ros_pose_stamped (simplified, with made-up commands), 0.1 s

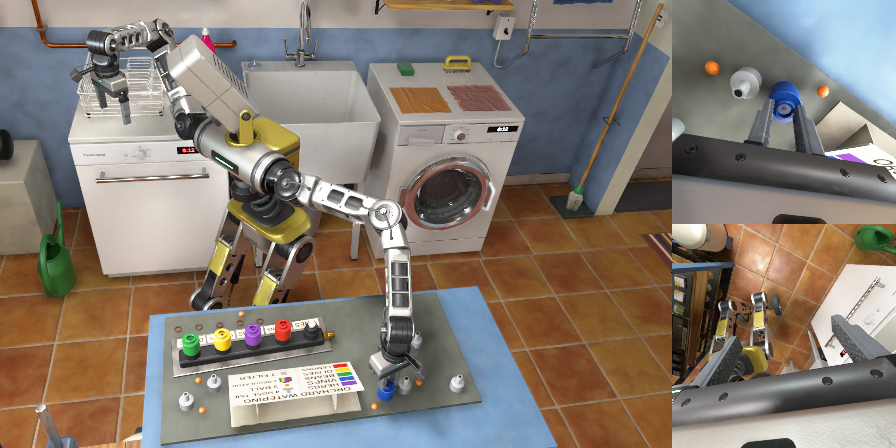R 251 -316 418, 0 0 -100, 0 -100 0, 110. L 195 708 63, 0 0 -100, 95 -30 0, 25. Base. Camera 991 1098 1316, -60 -46 -65, -66 75 8
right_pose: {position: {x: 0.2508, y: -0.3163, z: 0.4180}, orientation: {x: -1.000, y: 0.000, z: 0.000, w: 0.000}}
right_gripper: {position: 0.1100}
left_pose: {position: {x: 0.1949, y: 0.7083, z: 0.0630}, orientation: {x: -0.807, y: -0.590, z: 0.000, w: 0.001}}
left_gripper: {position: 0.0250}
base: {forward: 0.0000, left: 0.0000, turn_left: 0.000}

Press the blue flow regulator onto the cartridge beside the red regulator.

left_pose: {position: {x: 0.1953, y: 0.7078, z: 0.0669}, orientation: {x: -0.807, y: -0.590, z: 0.000, w: 0.001}}
left_gripper: {position: 0.0000}
